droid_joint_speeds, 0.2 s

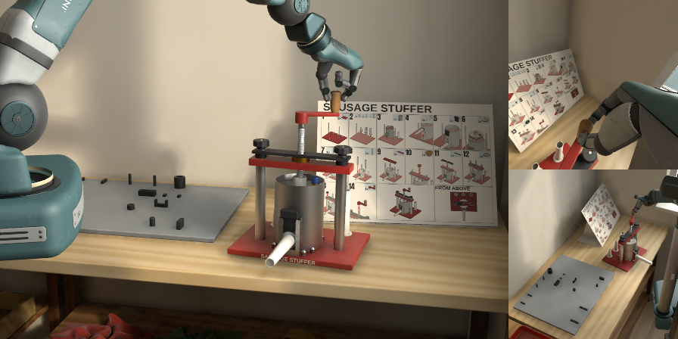R joints -24 25 95 15 39, 644 298 1181, 5 44 -90, 99 -10 1, 7, tips 16 30 124, 15 61 125, 7 44 65. Torso joints 730. Base. Camera 202 -1048 1391, 20 95 -25, 98 -20 1

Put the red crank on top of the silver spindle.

[0.02, -0.05, 0.13, -0.15, 0.22, 1.00, 0.000, 0.000, 0.000, 0.000, 0.000, 0.000, 0.000, 0.000, 0.000, 0.000, 0.000, 0.000, 0.00]
